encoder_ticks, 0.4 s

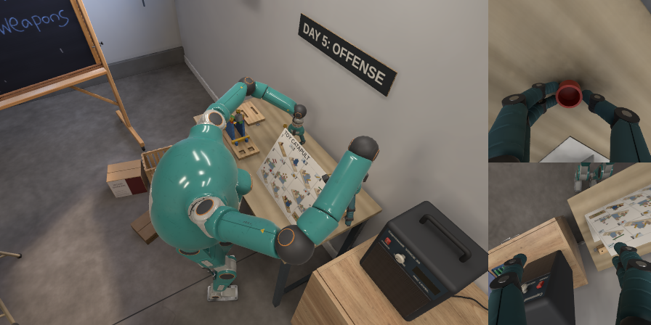R joints 128 71 -79 86 118 -111 -42, 453 -239 429, 0 0 -100, 0 100 0, 126, tips 0 -75 146, 12 74 147, -12 74 147. L joints 75 79 -79 87 -86 69 -7, 487 419 27, -1 0 -100, 85 -53 0, 32, tips 0 26 145, 12 -24 146, -12 -24 146. Torso joints 463. Base. Camera 105 -731 1204, 6 66 -75, 100 -9 -1
3509,2857,1154,3025,3396,789,1569,126,0,-75,146,12,74,147,-12,74,147,2902,2945,1155,3037,1066,2834,1964,32,0,26,145,12,-24,146,-12,-24,146,463,0,0,2048

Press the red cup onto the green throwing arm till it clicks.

3509,2857,1154,3025,3396,789,1569,126,0,-75,146,12,74,147,-12,74,147,2902,2945,1155,3037,1066,2834,1964,15,0,13,141,12,-15,145,-12,-15,145,463,0,0,2048
